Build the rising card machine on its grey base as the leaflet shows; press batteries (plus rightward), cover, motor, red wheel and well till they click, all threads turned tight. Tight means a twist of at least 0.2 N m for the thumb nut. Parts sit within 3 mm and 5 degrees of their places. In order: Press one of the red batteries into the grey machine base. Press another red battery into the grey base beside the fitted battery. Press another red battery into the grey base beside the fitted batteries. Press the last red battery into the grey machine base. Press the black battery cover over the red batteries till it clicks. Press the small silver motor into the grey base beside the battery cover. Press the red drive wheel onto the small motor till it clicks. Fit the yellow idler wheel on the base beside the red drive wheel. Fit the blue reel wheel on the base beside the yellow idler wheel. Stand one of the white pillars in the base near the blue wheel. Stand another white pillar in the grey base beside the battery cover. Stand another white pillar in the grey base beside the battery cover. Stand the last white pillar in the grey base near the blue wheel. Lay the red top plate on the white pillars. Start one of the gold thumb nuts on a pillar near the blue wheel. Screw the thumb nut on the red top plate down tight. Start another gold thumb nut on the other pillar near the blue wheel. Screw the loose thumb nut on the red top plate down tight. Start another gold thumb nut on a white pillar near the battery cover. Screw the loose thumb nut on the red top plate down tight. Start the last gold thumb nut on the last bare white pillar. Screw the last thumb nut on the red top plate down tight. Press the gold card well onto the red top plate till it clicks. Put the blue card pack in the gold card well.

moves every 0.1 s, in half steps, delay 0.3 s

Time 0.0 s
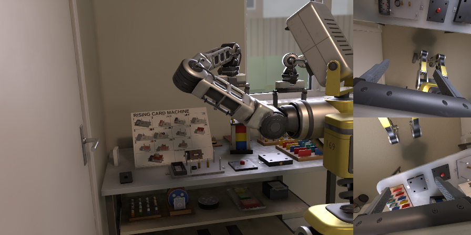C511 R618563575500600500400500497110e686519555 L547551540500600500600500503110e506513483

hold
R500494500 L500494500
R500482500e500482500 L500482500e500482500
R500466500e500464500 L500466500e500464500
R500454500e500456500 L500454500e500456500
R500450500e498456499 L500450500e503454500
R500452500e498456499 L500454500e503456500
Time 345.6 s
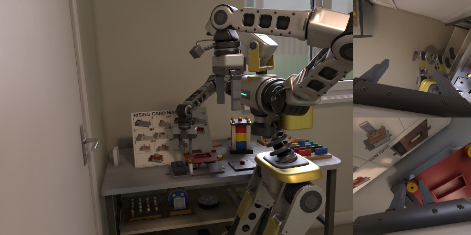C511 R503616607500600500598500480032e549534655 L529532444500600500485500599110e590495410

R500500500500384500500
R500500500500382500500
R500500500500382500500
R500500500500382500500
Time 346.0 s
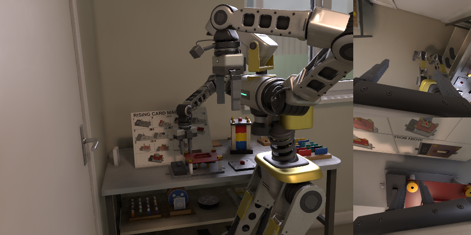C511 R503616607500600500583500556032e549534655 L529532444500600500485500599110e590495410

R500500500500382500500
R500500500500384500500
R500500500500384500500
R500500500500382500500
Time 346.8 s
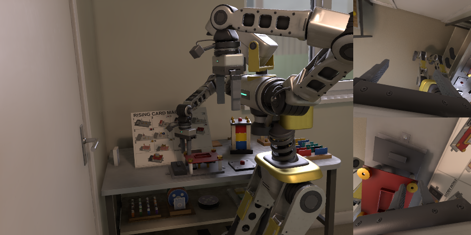C511 R503616607500600500428500569032e549534655 L529532444500600500485500599110e590495410

R500500500500382500500
R500500500500382500500
R500500500500384500500
R500500500500384500500
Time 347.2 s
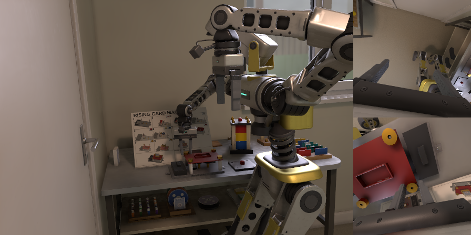C511 R503616607500600500401500488032e549534655 L529532444500600500485500599110e590495410

R500500500500382500500
R498500501502390499468
R498500501502432499500
R500500500500476500500
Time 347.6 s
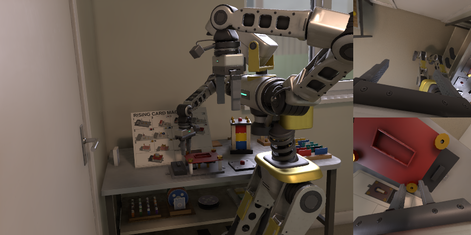C511 R503616607500600500447500415032e549533655 L529532444500600500485500599110e590495410

hold
R500500500500508500500
R500500500500550500500
R500500500500594500500
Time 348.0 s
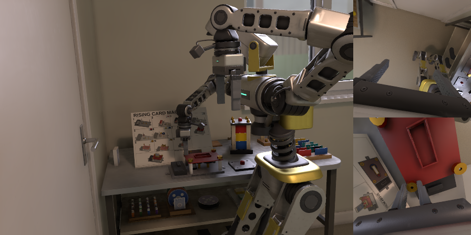C511 R503616607500600500498500400025e549534655 L529532444500600500485500599110e590495410

R500500500500614500500
R500500500500618500500
R499500498500618500500
R499500498498618501500
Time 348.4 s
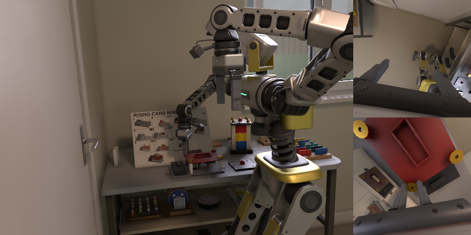C511 R503616607500600500462500408025e549534655 L529532444500600500485500599110e590495410

R499500498498616501500
R499500498500616500500
R499500498500618500500
R499500498498618501500
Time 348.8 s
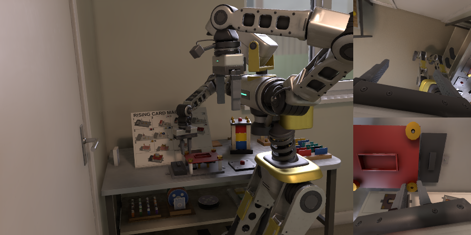C511 R503616607500600500404500472025e549534655 L529532444500600500485500599110e590495410

R499500498498618501500
R499500498500618500500
R499500498500616500500
R497500500500616500500
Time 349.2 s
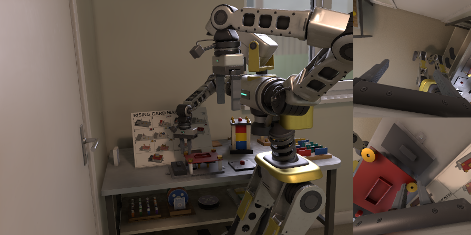C511 R503616607500600500418500557025e549533655 L529532444500600500485500599110e590495410

R497500500500618500500
R497500500501618502500
R497500500501618502500
R497500500500618500500
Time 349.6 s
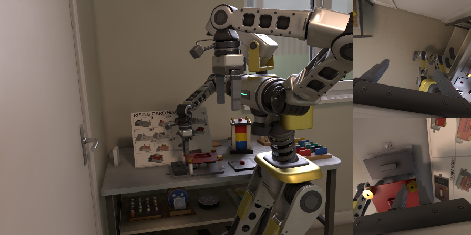C511 R503616607501600500492500600025e549533655 L529532444500600500485500599110e590495410

R497500500500616500500
R498500501500616500500
R498500501500618500500
R498500501500610500500
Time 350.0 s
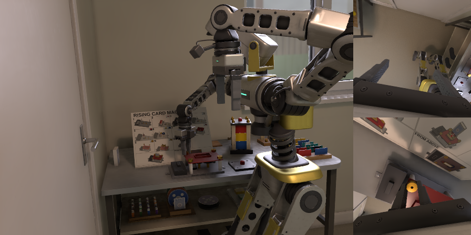C511 R503616607500600500573500568025e549534655 L529532444500600500485500599110e590495410

R498500501500568500500
R498498501500524500500
hold
hold
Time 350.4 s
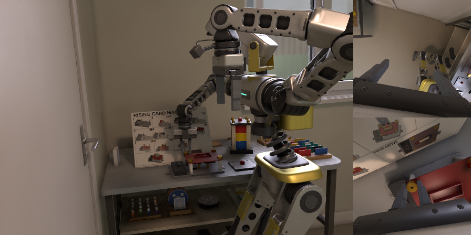C511 R503616607500600500599500488025e549533655 L529532444500600500485500599110e590495410

R498498501500500500510
R498498501500500500507
R500500500
hold
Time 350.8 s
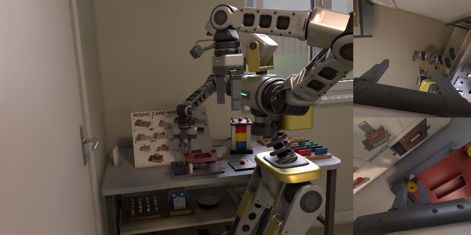C511 R503616607500600500597500478025e549533655 L529532444500600500485500599110e590495410

R502500499500490500500
R502500499500450500500
R500500500500406500500
R500500500500386500500
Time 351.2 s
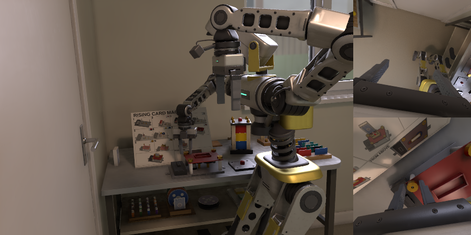C511 R502616607500600500598500478035e549533655 L529532444500600500485500599110e590495410

R500500500500384500500
R500500500501384502500
R500500500501382502500
R500500500500382500500
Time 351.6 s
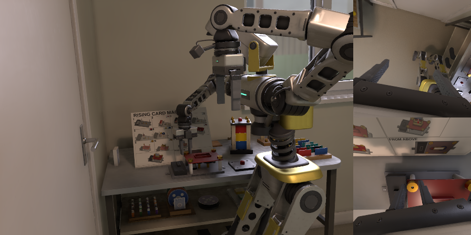C511 R503616607500600500589500546032e549533655 L529532444500600500485500599110e590495410

R500500500500382500500
R500500500500382500500
R500500500500384500500
R500500500500384500500
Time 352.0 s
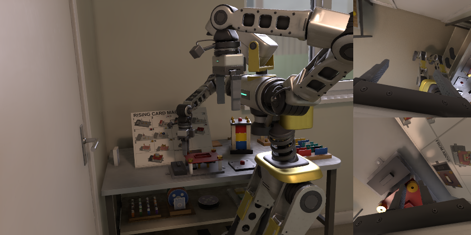C511 R503616607500600500520500598032e549533655 L529532444500600500485500599110e590495410

R500500500500382500500
R500500500500382500500
R500500500500384500500
R500500500500384500500
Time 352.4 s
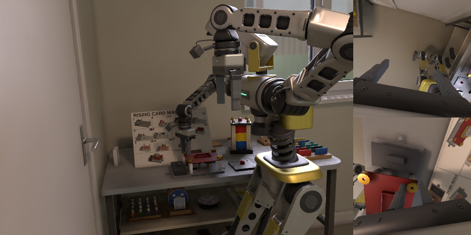C511 R503616607500600500436500577032e549533655 L529532444500600500485500599110e590495410

R500500500500382500500
R500500500500382500500
R500500500500382500500
R500500500500382500500
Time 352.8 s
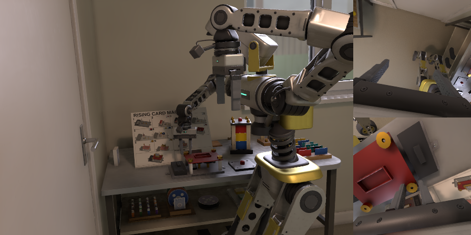C511 R503616607500600500400500499032e549533655 L529532444500600500485500599110e590495410

R500500500500384500500
R500500500500384500500
R500500500500390500468
R500500500500432500500
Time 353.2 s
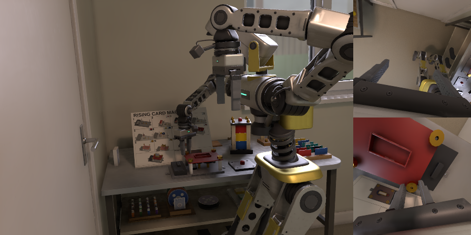C511 R503616607500600500439500421032e548533655 L529532444500600500485500599110e590495410

R500500500500476500500
hold
R500500500500508500500
R500500500500550500500
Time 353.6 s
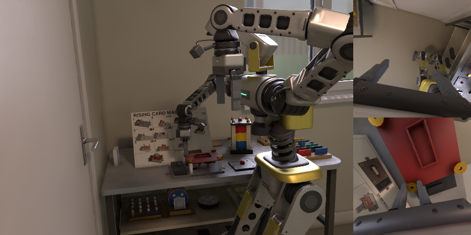C511 R503616607500600500497500400025e549533655 L529532444500600500485500599110e590495410

R500500500500594500500
R500500500500614500500
R500500500500618500500
R499500498500618500500
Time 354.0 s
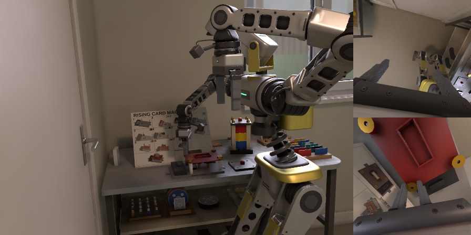C511 R503616607500600500472500404025e549533655 L529532444500600500485500599110e590495410

R499500498500618500500
R499500498500616500500
R499500498500616500500
R499500498500618500500
